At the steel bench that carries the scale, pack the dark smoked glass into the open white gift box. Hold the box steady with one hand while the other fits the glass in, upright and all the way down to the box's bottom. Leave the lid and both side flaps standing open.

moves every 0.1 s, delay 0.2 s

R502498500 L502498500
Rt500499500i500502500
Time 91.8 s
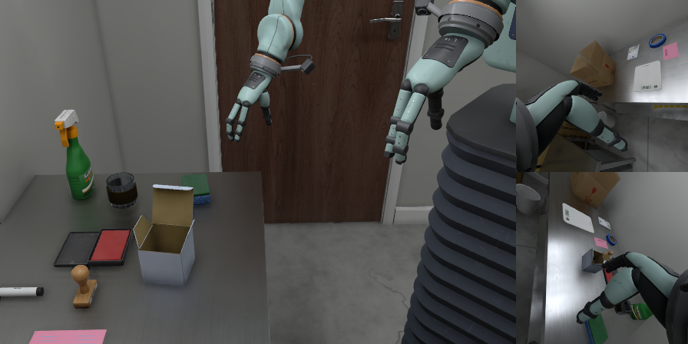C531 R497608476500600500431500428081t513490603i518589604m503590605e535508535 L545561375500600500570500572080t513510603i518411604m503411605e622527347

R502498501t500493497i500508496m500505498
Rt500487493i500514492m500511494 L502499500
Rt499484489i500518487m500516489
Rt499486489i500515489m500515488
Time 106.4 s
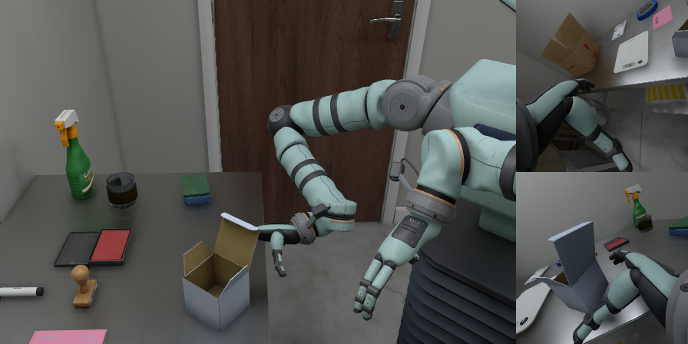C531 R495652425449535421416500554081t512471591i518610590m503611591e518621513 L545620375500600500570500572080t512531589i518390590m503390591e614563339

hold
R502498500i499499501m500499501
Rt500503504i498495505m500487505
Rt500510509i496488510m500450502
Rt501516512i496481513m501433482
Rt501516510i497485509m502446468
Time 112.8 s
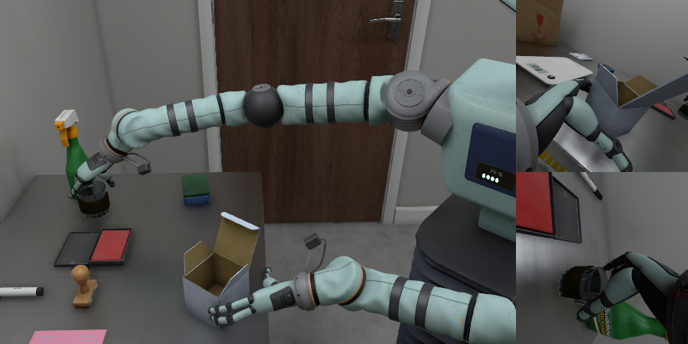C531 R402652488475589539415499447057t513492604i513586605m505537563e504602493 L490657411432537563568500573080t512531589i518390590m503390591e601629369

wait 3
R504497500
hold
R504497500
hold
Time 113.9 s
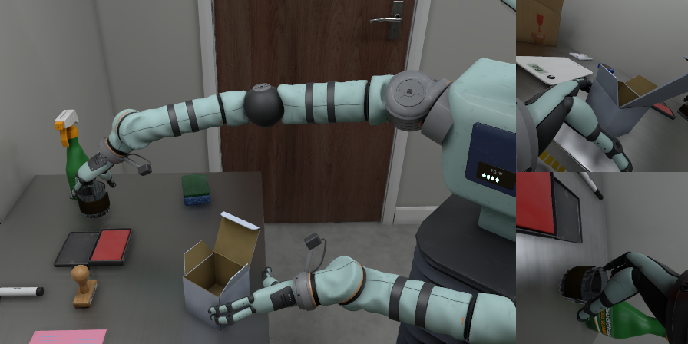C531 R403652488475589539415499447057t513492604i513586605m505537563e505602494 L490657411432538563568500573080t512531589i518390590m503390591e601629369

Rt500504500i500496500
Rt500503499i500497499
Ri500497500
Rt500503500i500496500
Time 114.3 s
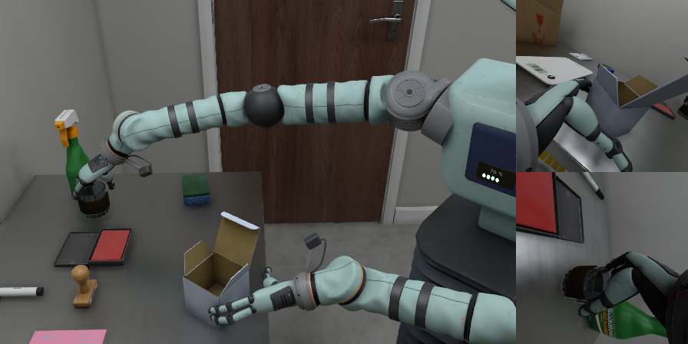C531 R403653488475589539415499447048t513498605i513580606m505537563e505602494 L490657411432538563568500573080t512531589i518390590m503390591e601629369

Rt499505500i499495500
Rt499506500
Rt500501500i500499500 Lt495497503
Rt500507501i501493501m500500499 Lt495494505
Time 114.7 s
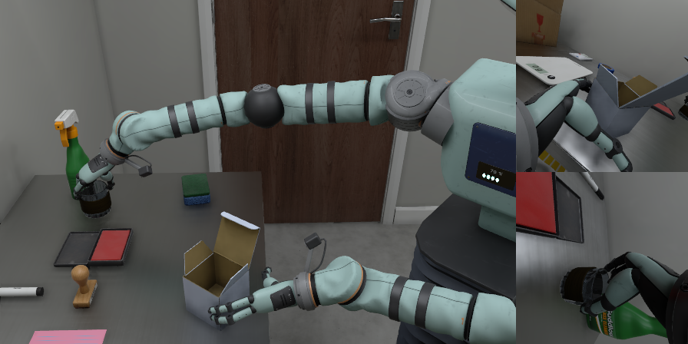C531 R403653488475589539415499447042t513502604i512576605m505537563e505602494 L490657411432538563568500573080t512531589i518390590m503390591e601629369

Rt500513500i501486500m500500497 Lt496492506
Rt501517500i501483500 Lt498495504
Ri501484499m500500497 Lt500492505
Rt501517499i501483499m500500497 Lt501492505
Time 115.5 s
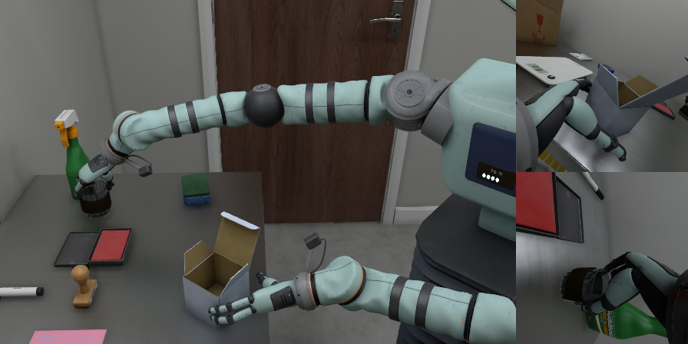C531 R403653488475589539415499447040t513503605i513574606m505537557e505602494 L490657411432538563568500573080t508515601i518390590m503390591e601629369

Rt500517500m500500498 Lt497491503
Lt496490502
Lt498491502
R504495499m500501498 Lt499491502
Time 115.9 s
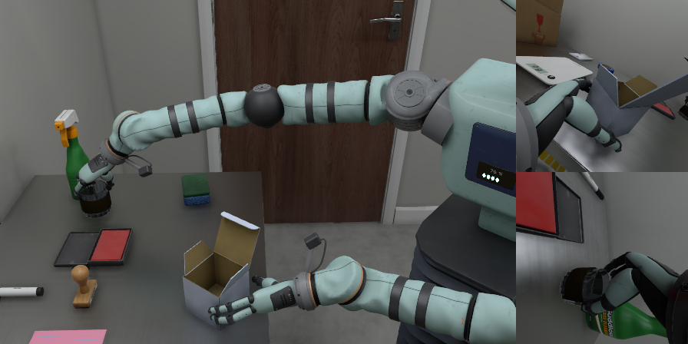C531 R403653488475589539415499447040t513503605i513574606m505537555e505602494 L490657411432538563568500573080t504504604i518390590m503390591e601629369

R504487499 Lt501491502
R505477499500499500500 L502498500t501491501
R508469496498495499500 Lt501491501
R513465492496490497500 Lt501492501
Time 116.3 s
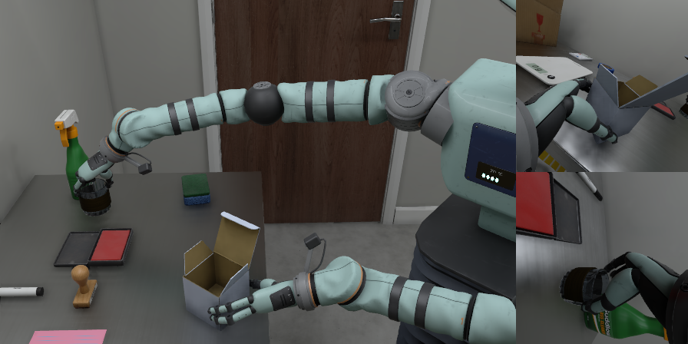C531 R403649488475589539415499447040t513503605i513574606m505538553e505599496 L490657411432538563568500573080t504493606i518390590m503390591e601629369

R518464487495486496500 Lt501493501
R523465482494484495500 Lt501493500
R529468476494484494500 Lt500492500
R534470470494484494500e508482516 Lt500493500
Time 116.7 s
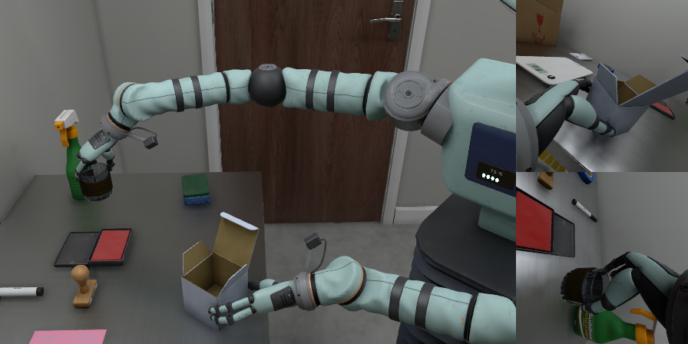C531 R409635482473592528427499432040t513503605i513574606m505538553e508592505 L490657411432538563568500573080t505486607i518389589m503390591e601629369

R536473467494485494500e508482513 Lt501494500i500502501
R537476466495486494500
R538479465496486494500
R539483464496487494500
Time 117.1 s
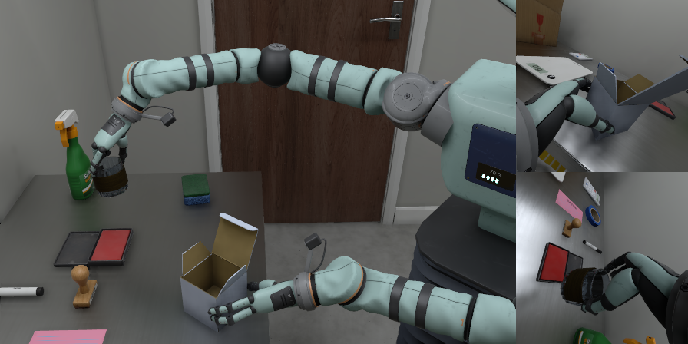C531 R424624467476596515444499417040t513503605i513574606m505538553e512583512 L490657411432537563568500573080t505483607i518388588m503389591e601630369

R539486464496488494500
R539487464497488494500
R540489463497487494500
R540491462497487494500
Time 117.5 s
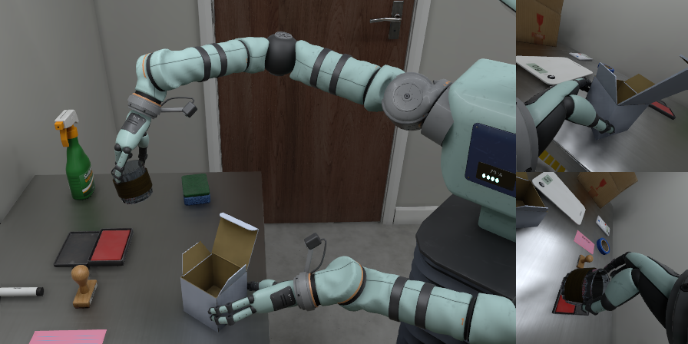C531 R441618451482598507461499408040t513503605i513574606m505538553e514579514 L490657411432538563568500573080t505483607i518388588m503389591e601630369

R539492462498487494500
R539494461498487493500
R539496461498486493500
R539498462498485492500e489512482
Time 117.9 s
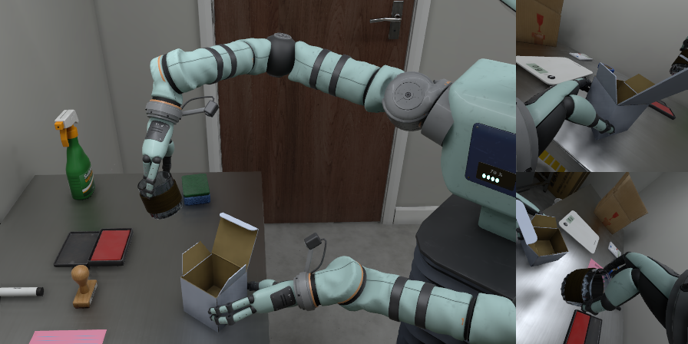C531 R458616434490600502479499402040t513503605i513574606m505538553e512581512 L490657411432538563568500573080t505483607i518388588m503389591e601630369

R537500464499484492500
R533502468500484492500
R528505473500486493500
R522506479500490495500
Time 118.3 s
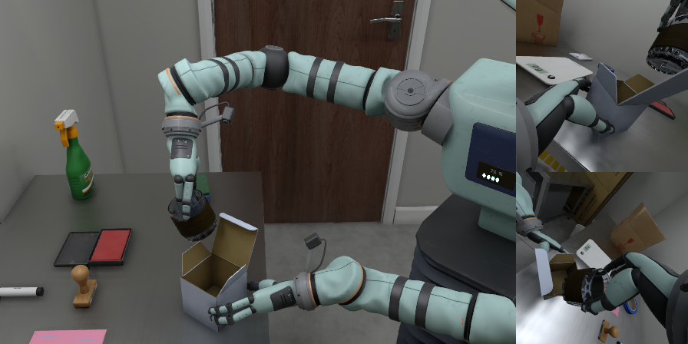C531 R473617418502600500503500400040t513503605i513574606m505538553e507586503 L490657411432538563568500573080t505483607i518388588m503389591e601629369

R515508486499495497500
R510508492
R506504497500500500500
hold
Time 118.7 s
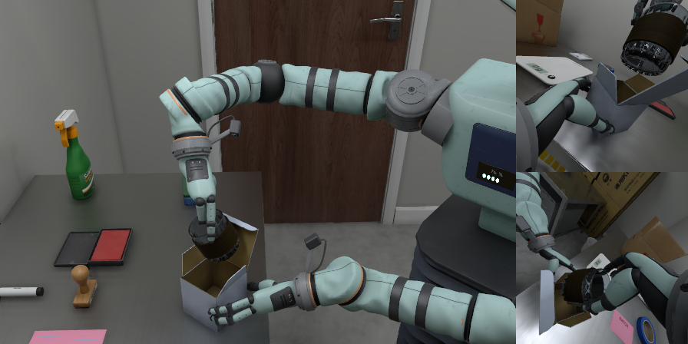C531 R480621411507600500512499401040t513503605i513574606m505538553e505590498 L490657411432538563568500573080t505483607i518388588m503389591e601629369

hold
hold
hold
R501498500
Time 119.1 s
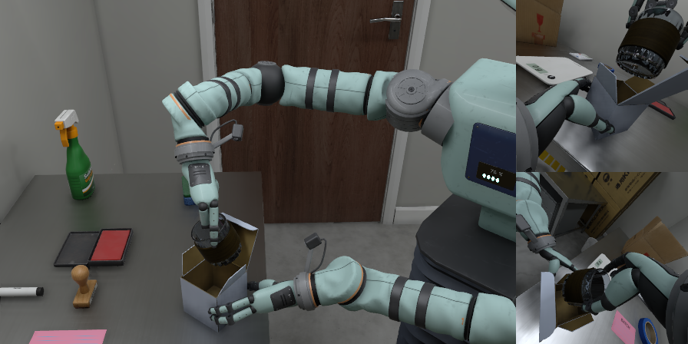C531 R480622411507600500512499401040t513503605i513574606m505538553e505590498 L490657411432538563568500573080t505483607i518388588m503389591e601629369

R500498501
R500498501
hold
R502498500
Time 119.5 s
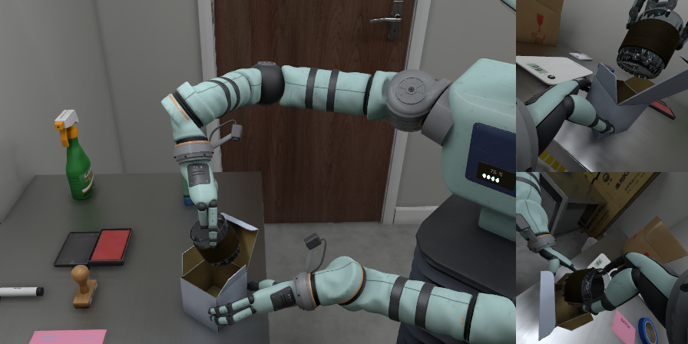C531 R480622411507600500512499401040t513503605i513574606m505538553e505590498 L490657411432538563568500573080t505483607i518388588m503389591e601629369

hold
R501496501
R497489504499500503500
R492482507499500507500
R487483512499500512500t502517499
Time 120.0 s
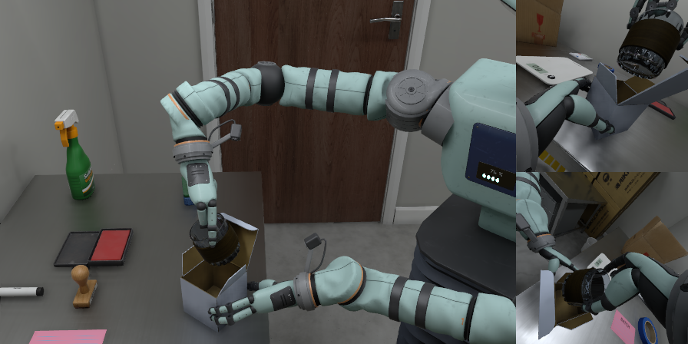C531 R479621412505600499512499401040t513503605i513574606m505538553e505590498 L490657411432538563568500573080t505483607i518388588m503389591e601629369

R482487516498500515500
R480493518498500517500
R480499518498500517500
R479505518498500517500
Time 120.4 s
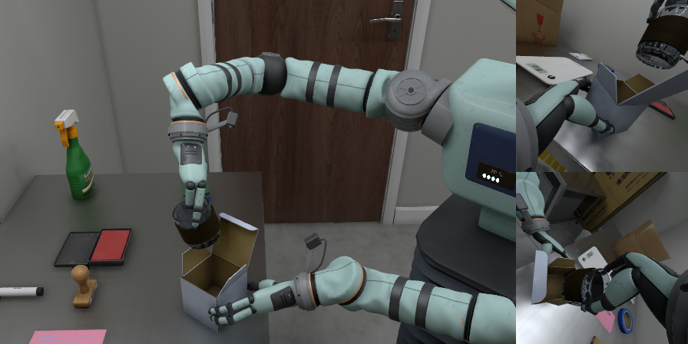C531 R470616418484599497512499401040t514503605i513574606m505538553e508586504 L490657411432538563568500573080t505483607i518388588m503389591e601629369

R477513518498501516500
R478523518499501512500
R480531516499500507500
R485535512500500503500e501515503
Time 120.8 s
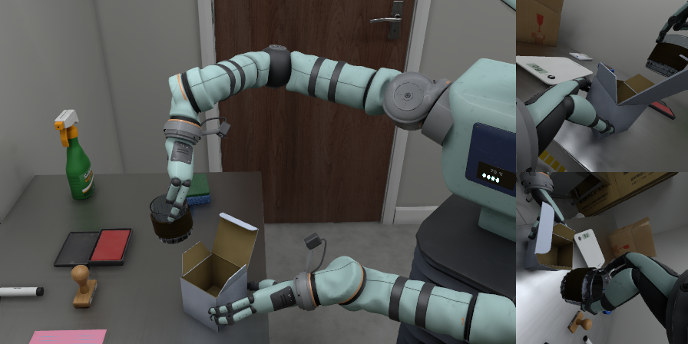C531 R459623426462592495512499401040t514503605i513574606m505538553e511586512 L490657411432538563568500573080t505483607i518388588m503389591e601629369

R490536509e498516498
R494534505500500501500t499517500
R497530503
R500525502
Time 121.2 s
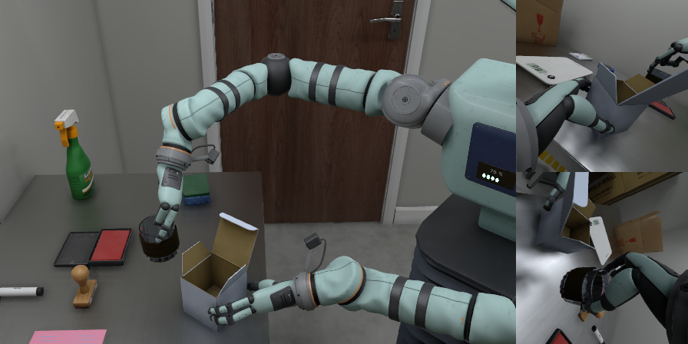C531 R453639430460591494512499401040t514503605i513574606m505538553e511593512 L490657411432538563568500573080t505483607i518388588m503389591e601630369

R501522502
R501517501
R501513500
R502508500
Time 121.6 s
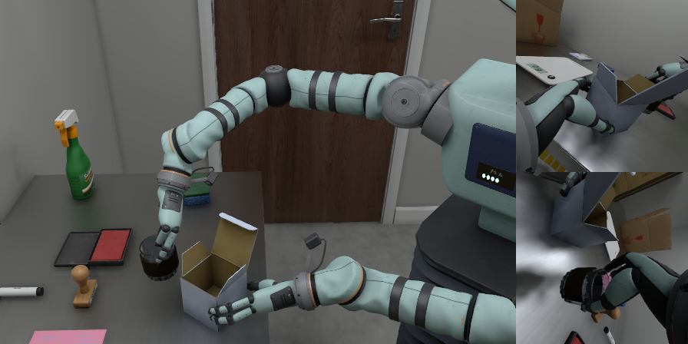C531 R452650431460591494512499401040t514503605i513574606m505538553e511599512 L490657411432538563568500573080t505483607i518388588m503389591e601630369

R502504500
hold
hold
hold
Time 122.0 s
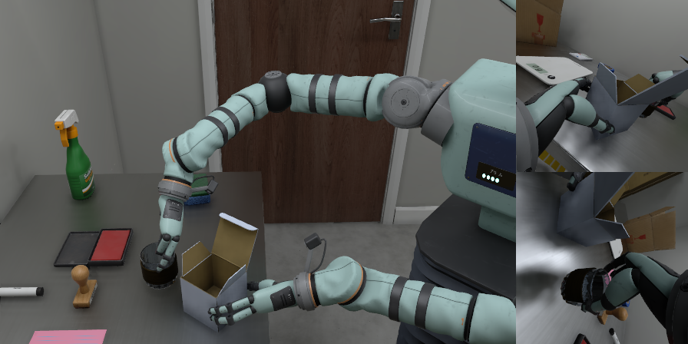C531 R452653431460591494512499401040t513503605i513574606m505538553e511601511 L490657411432538563568500573080t505483607i518388588m503389591e601630369

R501499500t501512500i501488500
Rt500503500i500497500
Rt500499500i500501500
Rt500499500i500501500
Rt500499500i500502500
Rt500498500i500502500
Rt500494500i500508500m500499502
Rt500492499i500509499m500499505
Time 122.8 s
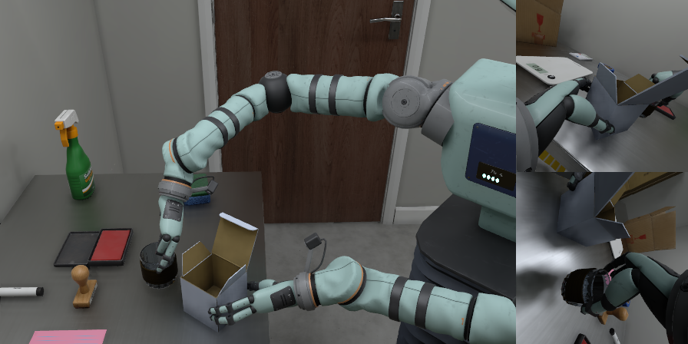C531 R452653431460591494512499401045t512500605i513577605m505538553e511601511 L490657411432538563568500573080t505483607i518388588m503389591e601630369

Rt500495499
R502498501m500500505
Ri500501500m500500505
hold
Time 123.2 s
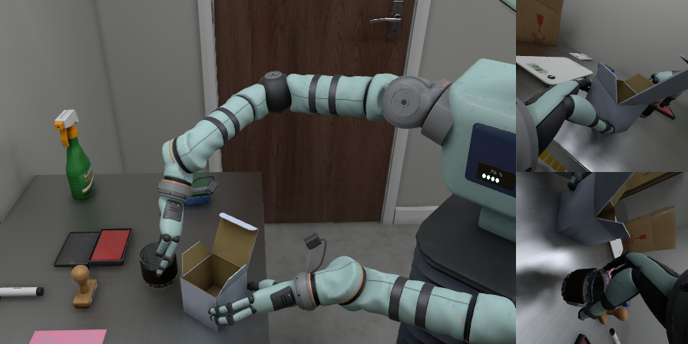C531 R452654431460591494512499401055t512493604i512585605m505537558e511601511 L490657411432538563568500573080t505483607i518388588m503389591e601630369

hold
Rm500500501
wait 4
R501498500500500499500
R500498500501500494500
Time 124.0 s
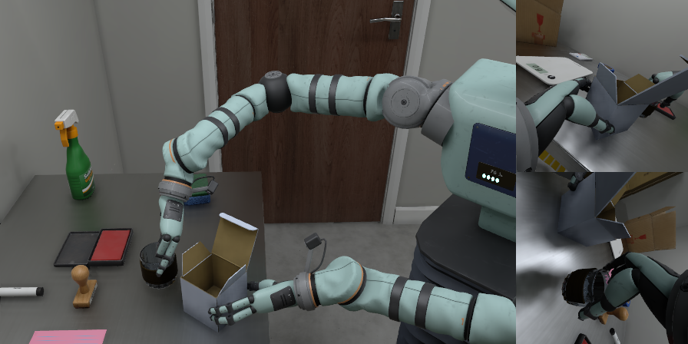C531 R452654431460591494512499401055t512493604i512586605m505537562e511601512 L490657411432538563568500573080t505483607i518388588m503389591e601630369

R499497499502500488500
R499497500503499484500
R499497500503499482500
R499497500503499482500
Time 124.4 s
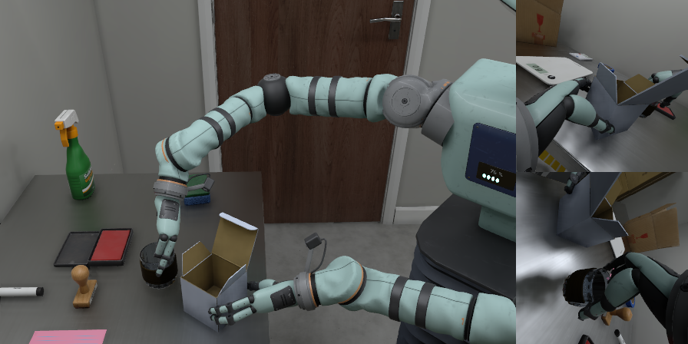C531 R452654431472596496512499401055t512493604i512586605m505537562e509603506 L490657411432538563568500573080t505483607i518388588m503389591e601630369

R499497500503499483500
R499497500502500485500
R500498500502500488500
hold
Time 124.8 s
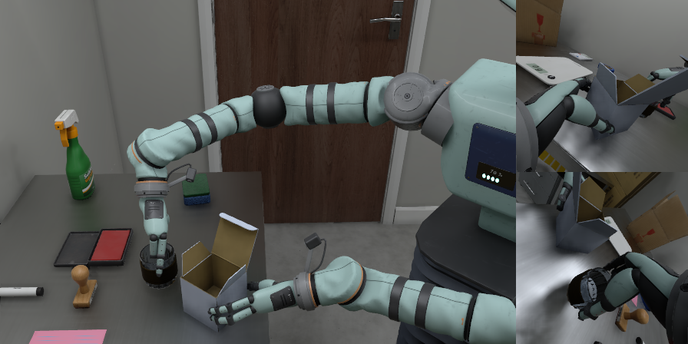C531 R451653431499600499514500401055t512493604i512586605m505537562e505605494 L490657411432538563568500573080t505483607i518388588m503389591e601630369

R502498501501500499500
R502497501
R502497500500500500500
R502498500
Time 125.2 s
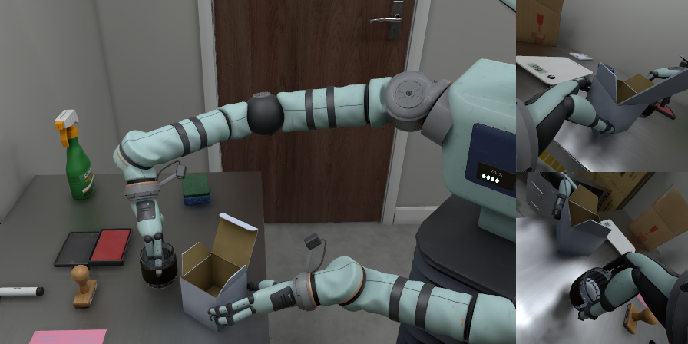C531 R451653431507600501514500401055t512493604i512586605m505537562e505605491 L490657411432538563568500573080t505483607i518388588m503389591e601630369

Rt500506501i500496501
R500498500t500508501i500494501
R500498500i500495500
Rt500505500i500497500
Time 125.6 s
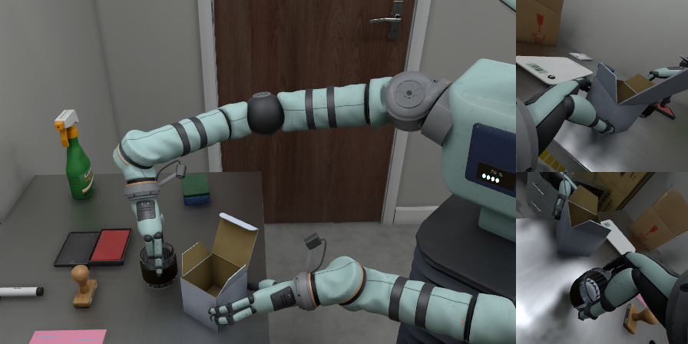C531 R451653431507600501514500401052t512496604i512584605m505537562e504605491 L490657411432538563568500573080t505483607i518388588m503389591e601630369

R501498500t500504500i500497500
Rt500504500i500496500
Rt501500500
Rt500505500
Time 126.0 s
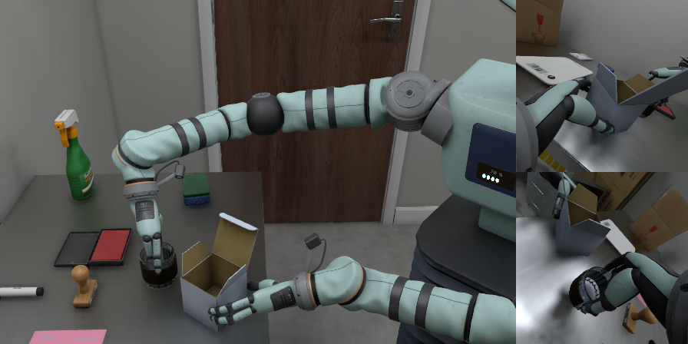C531 R451653431507600501514500401043t512502605i513579606m505537562e504605490 L490657411432538563568500573080t505483607i518388588m503389591e601630369

Rt501512500i501491501m500500498
Rt501519500i501485501m500500497
Rt501517500
Rt501517499i501483500m500500497
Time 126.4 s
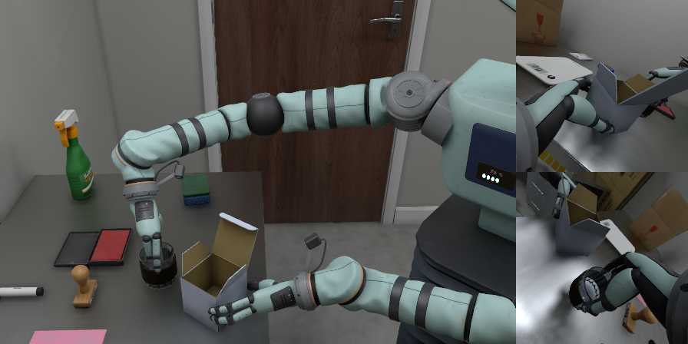C531 R451653431507600501514500401040t513504604i513577606m505537561e504605490 L490657411432538563568500573080t505483607i518388588m503389591e601630369

R502497500
R502489500m500500497
R502480500
R503470500
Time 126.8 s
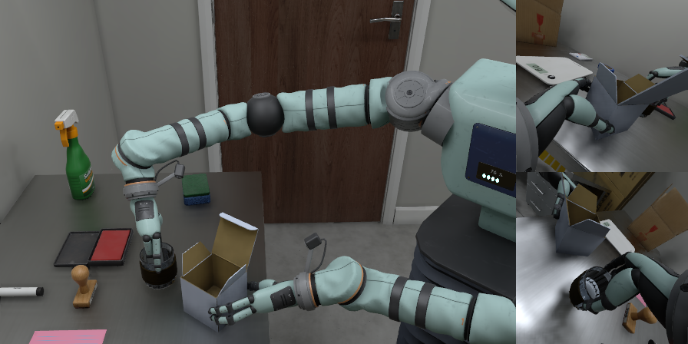C531 R451653431507600501514500401039t513505605i513577606m505537558e504605490 L490657411432538563568500573080t505483607i518388588m503389591e601630369

R505462499m500500498
R507456497
R511452494
R518454490m500501498e500479503
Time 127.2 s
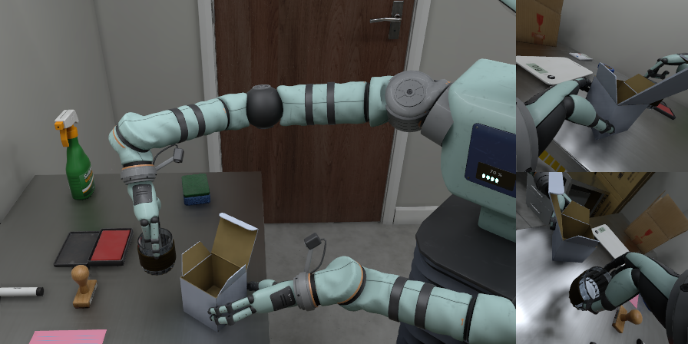C531 R451639431507600501514500401039t513505605i513577606m505537555e504598492 L490657411432538563568500573080t505483607i518388588m503389591e601630369

R524458485e501480504
R532466480
R537477476
R538489475
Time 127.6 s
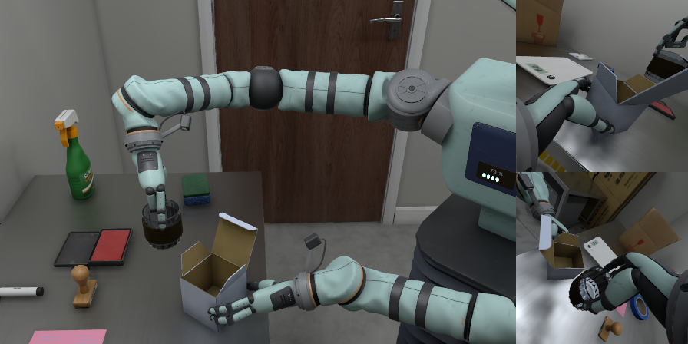C531 R460621425507600501514500401039t513505605i513577606m505538553e505589496 L490657411432537563568500573080t505483607i518388588m503389591e601630369

R536499477
R530507481
R523512485
R515514491
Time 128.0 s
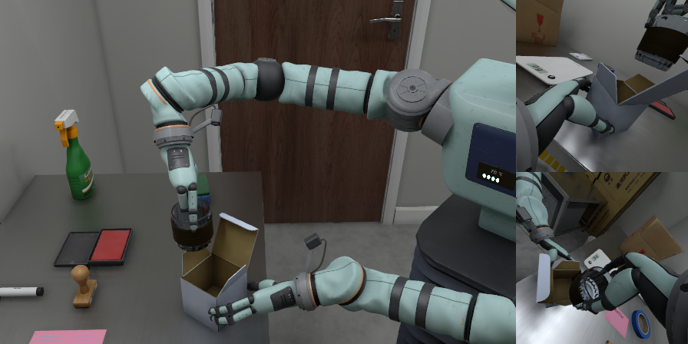C531 R475618415506600501514501401039t513505605i513577606m505538553e505589497 L490657411432537563568500573080t505483607i518388588m503389591e601629369

R508512496
R504506499
R502500500
hold
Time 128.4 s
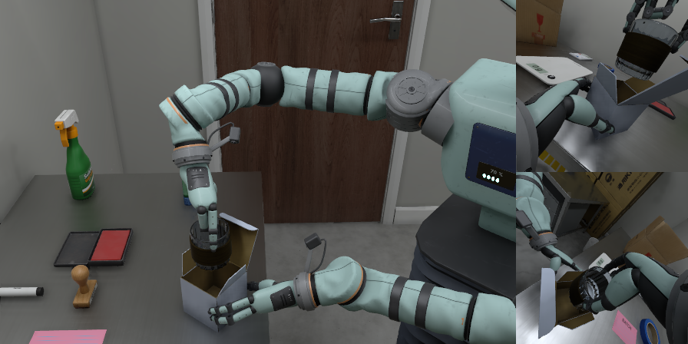C531 R480625411507600501514500401039t513505605i513577606m505538553e505591497 L490657411432538563568500573080t505483607i518388588m503389591e601629369

hold
R502507501
R501516501
R501524501
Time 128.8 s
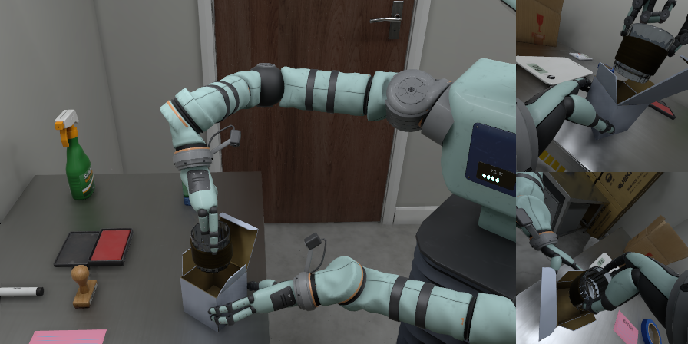C531 R480625411507600501514500401039t513505605i513577606m505538553e505592498 L490657411432538563568500573080t505483607i518388588m503389591e601629369

R501528500
R502529500
R502527501
R502524501
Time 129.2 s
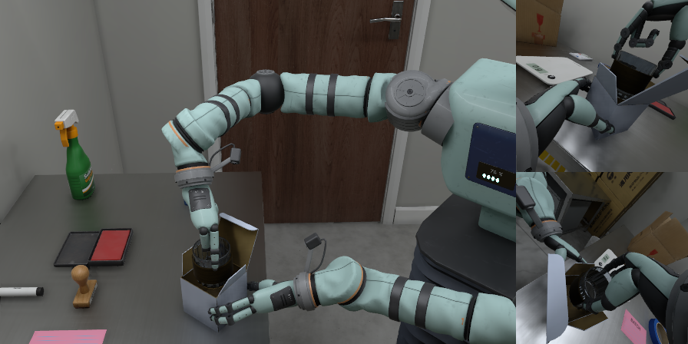C531 R480637411507600501514500401039t513505605i513577606m505538553e505598498 L490657411432538563568500573080t505483607i518388588m503389591e601629369

R502520500
R501516500
R501513500
R502509500
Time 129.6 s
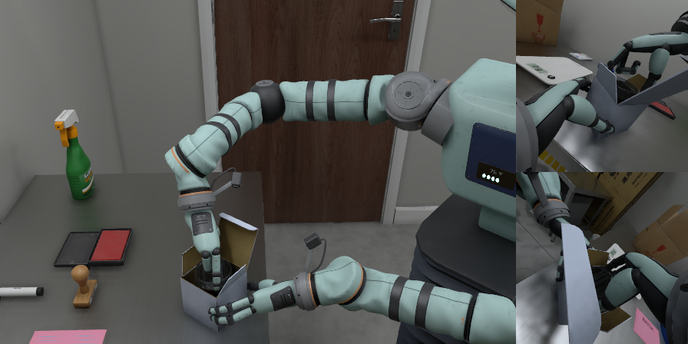C531 R480648412507600501514500401039t513505605i513577606m505538553e506603498 L490657411432538563568500573080t505483607i518388588m503389591e601629369

R502505500
R502501500
L502498500500500501500
hold
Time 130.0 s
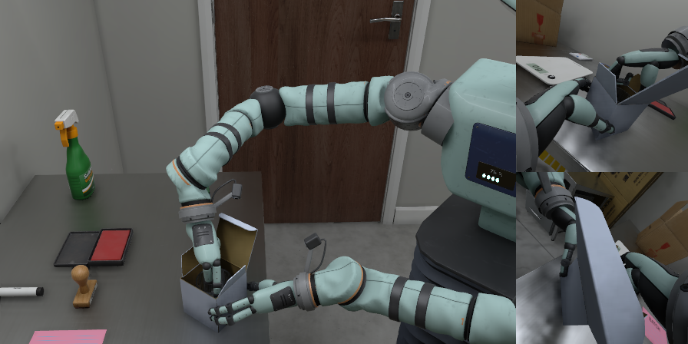C531 R480652411507600501514500401040t513505605i513576606m505538553e506604498 L490657411432538563568500573080t505483607i518388588m503389591e601629369

hold
Rt499498500i500501500
Rt499499501i500497501
Rt499502502
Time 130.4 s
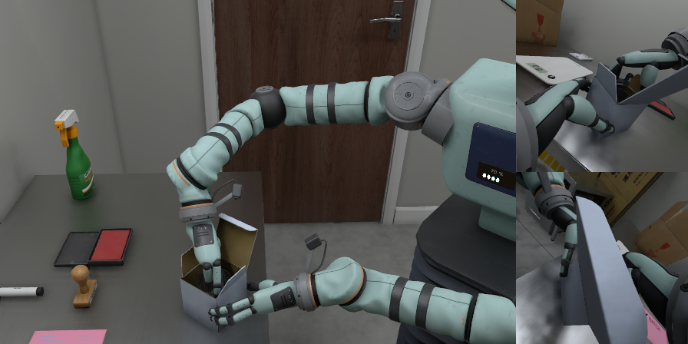C531 R480652411507600501514500401040t513504605i513577606m505538553e506605498 L490657411432537563568500573080t505483607i518388588m503389591e602630369

Rt499502502i499496501
R501500501t499502501
Rt499495499
Rt499491498i499498501
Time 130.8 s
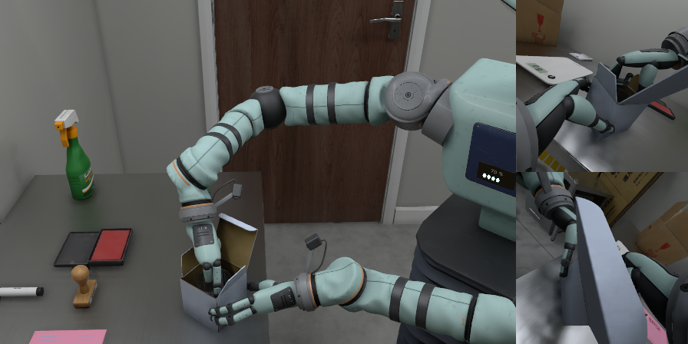C531 R480652411507600501514500401044t512501606i513577606m505538553e506605498 L490657411432537563568500573080t505483607i518388588m503389591e602630369

hold
Rt502498500i501506499
Rt502502500i502507498
Rt503502500i502504499
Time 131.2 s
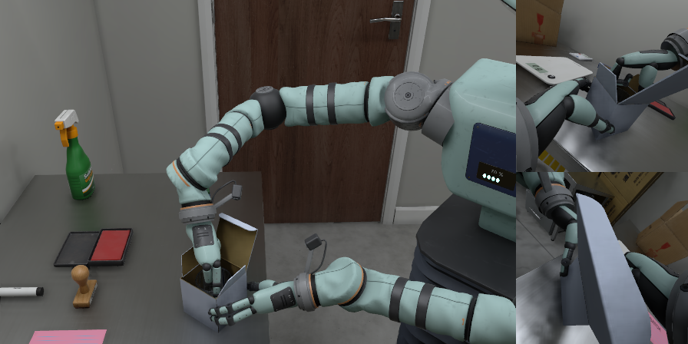C531 R480653411507600501514500401051t511494605i512578607m505538553e506605498 L490657411432537563568500573080t505483607i518388588m503389591e602630369

Rt503498499i501504499
R502496500t499498499i499504499
R502489500t497500499
R502480500t495500499i499504499
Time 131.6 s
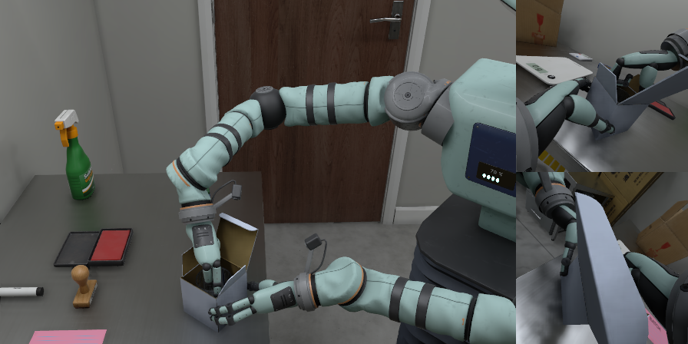C531 R480653412507600501514500401052t513495604i514582606m505538553e506605498 L490657411432537563568500573080t505483607i518388588m503389591e602630369

R502470500t498501500i500502499
R501462500t501500501i503502500e497481498
R501456500500499500500i503503500
R502451501t502499500i503504499
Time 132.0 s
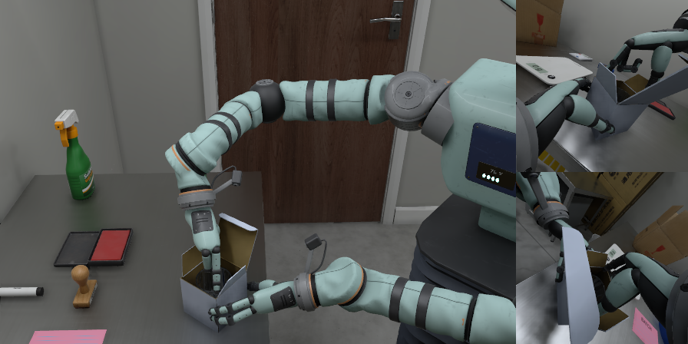C531 R480641412507600501514500401053t509495604i514584606m505538553e506598498 L490657411432537563568500573080t505483607i518388588m503389591e602630369

R501449505i502502500
R500451509i501499501
R499457518i501499500
R498466525i501501500
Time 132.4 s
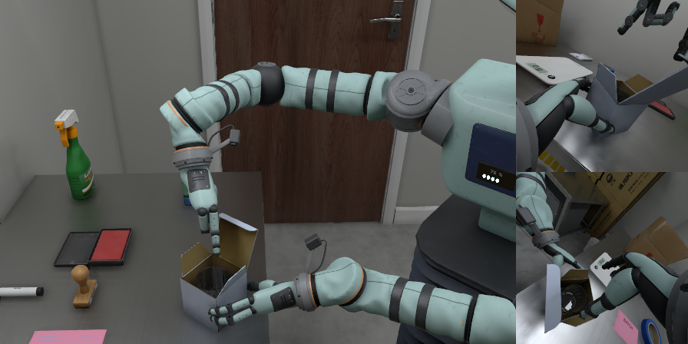C531 R480620414507600501515500401055t511495604i517587605m505538553e505589499 L490657411432537563568500573080t505483607i518388588m503389591e602630369

R498477526i501500500
R499487522
R500493512
R501497504i500499500
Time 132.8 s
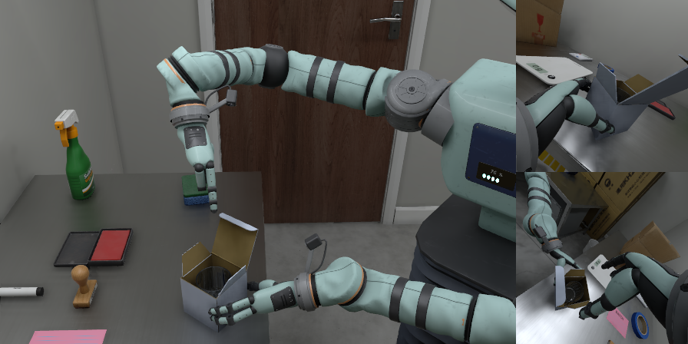C531 R478609424507600501515500401055t511495604i518586605m505538553e509582505 L490657411432537563568500573080t505483607i518388588m503389591e602630369

hold
hold
Lt500497500i500502501e497495501
Lt500499500i500501500
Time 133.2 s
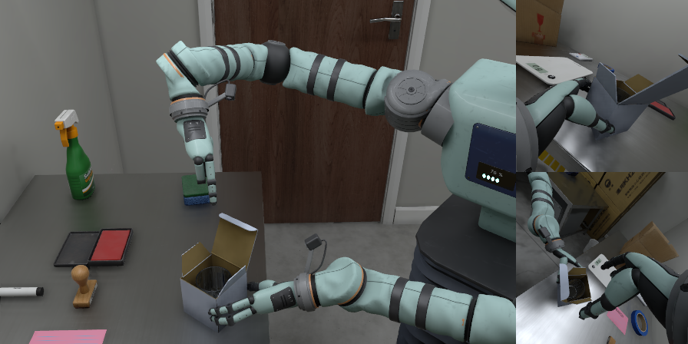C531 R478609425507600501515500401054t511495604i518585605m505538553e509582506 L490657411432537563568500573080t505483607i518388588m503389591e602630369

L501497500t500501500i500500501
L501498500i500500501
L501498499t501501500
L502498498t501503500i500501500
L507495495t502505499
